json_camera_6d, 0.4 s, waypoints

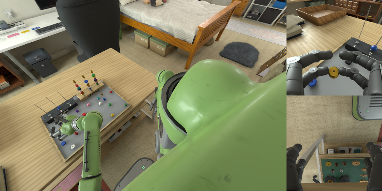R 115 58 801, 0 60 80, -68 59 -44, 126, tips 18 -74 147, 18 74 147, -18 74 147, -18 -74 147. L -451 167 601, -91 21 35, 4 -80 59, 10, tips 18 16 129, 18 -10 129, -18 -18 131, -18 17 131. Base. Camera 675, 0 -59 -81
{"right": {"position": [0.115, 0.058, 0.801], "rotation": [0.732, 0.548, -0.406, -0.682, 0.588, -0.436], "gripper": 0.126, "thumb": [0.018, -0.074, 0.147], "index": [0.018, 0.074, 0.147], "middle": [-0.018, 0.074, 0.147], "ring": [-0.018, -0.074, 0.147]}, "left": {"position": [-0.451, 0.167, 0.601], "rotation": [-0.409, -0.556, -0.723, 0.041, -0.803, 0.594], "gripper": 0.010, "thumb": [0.018, 0.016, 0.129], "index": [0.018, -0.010, 0.129], "middle": [-0.018, -0.018, 0.131], "ring": [-0.018, 0.017, 0.131]}, "base": [0.000, 0.000, 0.000]}

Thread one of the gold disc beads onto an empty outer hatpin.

{"right": {"position": [0.114, 0.058, 0.801], "rotation": [0.732, 0.547, -0.406, -0.682, 0.588, -0.435], "gripper": 0.126, "thumb": [0.018, -0.074, 0.147], "index": [0.018, 0.074, 0.147], "middle": [-0.018, 0.074, 0.147], "ring": [-0.018, -0.074, 0.147]}, "left": {"position": [-0.481, 0.114, 0.569], "rotation": [-0.380, -0.654, -0.654, 0.343, -0.756, 0.557], "gripper": 0.010, "thumb": [0.018, 0.016, 0.129], "index": [0.018, -0.010, 0.129], "middle": [-0.018, -0.012, 0.128], "ring": [-0.018, 0.012, 0.129]}, "base": [0.000, 0.000, 0.000]}
